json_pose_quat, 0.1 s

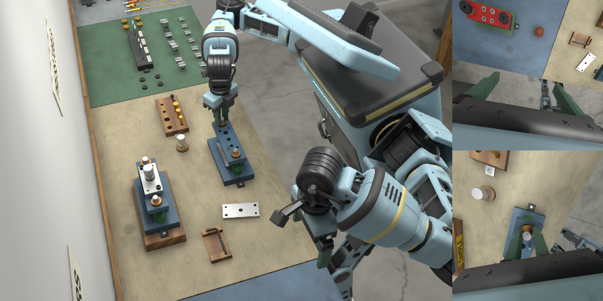R 379 -231 1003, 1 0 -100, -87 -50 -1, 23. L 374 399 1204, 0 0 -100, 0 -100 0, 110. Base. Camera 679 897 2060, -18 -67 -72, -95 30 -4
{"right": {"position": [0.379, -0.231, 1.003], "rotation": [0.002, -0.866, 0.501, -0.006], "gripper": 0.023}, "left": {"position": [0.374, 0.399, 1.204], "rotation": [0.001, 1.000, 0.000, -0.001], "gripper": 0.110}, "base": [0.000, 0.000, 0.000]}

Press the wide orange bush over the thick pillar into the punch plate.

{"right": {"position": [0.380, -0.232, 0.988], "rotation": [0.000, -0.866, 0.501, -0.003]}, "left": {"position": [0.376, 0.398, 1.204]}}
